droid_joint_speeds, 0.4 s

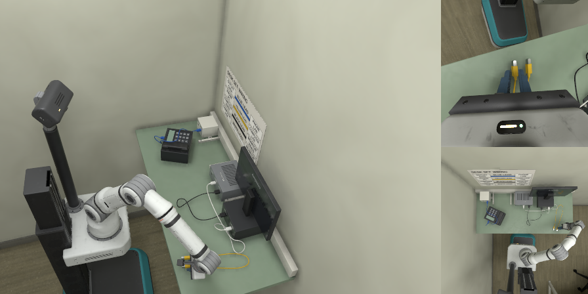R joints 49 34 90 8 83 134, 398 -342 33, -20 44 -88, 15 90 41, 17. Torso joints 427. Base. Camera 187 -1031 1458, 27 66 -70, 96 -28 10

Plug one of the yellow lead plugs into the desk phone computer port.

[0.00, 0.04, 0.02, 0.00, -0.06, -0.01, 0.85, 0.000, 0.000, 0.000, 0.000]
